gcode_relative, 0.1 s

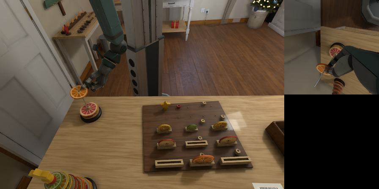R 74 -520 156, 14 -99 -1, -12 -1 -99, 0, tips 16 36 124, 18 50 125, 6 44 63. Base. Camera 597 -621 564, -55 43 -71, 67 74 -7

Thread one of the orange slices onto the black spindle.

G91 G1 X-0.3 Y0.4 Z-13.7 A0.7 B0.0 C0.0 S0.0
